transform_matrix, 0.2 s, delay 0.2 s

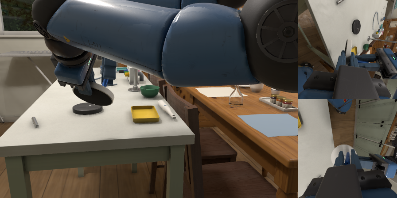R 630 -111 154, -27 53 -80, -59 57 58, 23. L 650 -51 143, 34 -68 -65, 6 -67 74, 15. Camera 287 417 266, 39 -88 -26, -91 -41 0
right matrix: -0.763 -0.586 -0.273 0.630 -0.627 0.568 0.533 -0.111 -0.156 0.578 -0.801 0.154; gripper: 0.023
left matrix: 0.939 0.059 0.338 0.650 0.288 -0.672 -0.682 -0.051 0.187 0.738 -0.648 0.143; gripper: 0.015

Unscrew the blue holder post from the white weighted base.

right matrix: -0.938 -0.146 -0.315 0.629 -0.318 0.724 0.612 -0.110 0.139 0.674 -0.726 0.156
left matrix: 0.939 0.056 0.340 0.649 0.290 -0.663 -0.690 -0.051 0.187 0.747 -0.639 0.146; gripper: 0.000
